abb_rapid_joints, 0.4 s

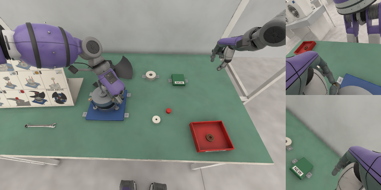R joints 86 64 -71 104 65 -61 29, 530 -268 203, 0 0 -100, 97 23 0, 22, tips 15 21 124, 15 73 126, 7 43 74, -10 40 66. L joints 104 45 -114 94 125 -63 -90, 389 149 92, -1 7 -100, 56 83 5, 0, tips 17 -35 106, 19 -55 108, 7 -45 63, -10 -43 55. Torso joints 505. Base. Head 4 55. Camera 113 5 539, 57 4 -82, 8 -100 0
T_ROB_R: MoveAbsJ [86.0,64.0,-70.9,104.0,65.1,-60.5,29.1], vmax, fine, tool0;
T_ROB_R: g_MoveTo 22.5;
T_ROB_R: Set_thumb [14.8,20.7,124.4];
T_ROB_R: Set_index [15.1,73.1,125.7];
T_ROB_R: Set_middle [6.7,43.3,73.9];
T_ROB_R: Set_ring [-9.8,39.9,65.8];
T_ROB_L: MoveAbsJ [104.1,45.2,-113.8,94.3,125.0,-63.2,-89.9], vmax, fine, tool0;
T_ROB_L: g_MoveTo 0.3;
T_ROB_L: Set_thumb [17.4,-34.7,106.1];
T_ROB_L: Set_index [19.2,-55.1,107.8];
T_ROB_L: Set_middle [6.6,-44.7,62.8];
T_ROB_L: Set_ring [-9.9,-43.5,55.4];
Set_torso [505.1];
Set_base [0.0,0.0,0.0];
Set_head [4.3,55.1];

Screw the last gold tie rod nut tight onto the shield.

T_ROB_R: MoveAbsJ [86.2,64.1,-70.8,104.1,65.1,-60.7,29.2], vmax, fine, tool0;
T_ROB_R: Set_thumb [14.9,20.5,124.4];
T_ROB_R: Set_index [15.1,72.2,125.7];
T_ROB_R: Set_middle [6.6,44.0,73.3];
T_ROB_R: Set_ring [-9.8,39.9,65.9];
T_ROB_L: MoveAbsJ [104.4,33.1,-114.1,87.5,120.4,-83.7,-120.5], vmax, fine, tool0;
T_ROB_L: Set_thumb [17.7,-41.3,103.2];
T_ROB_L: Set_index [20.1,-49.0,104.6];
T_ROB_L: Set_middle [6.7,-44.8,62.7];
T_ROB_L: Set_ring [-9.9,-43.6,55.4];
Set_torso [504.0];
Set_base [0.0,-0.1,0.0];
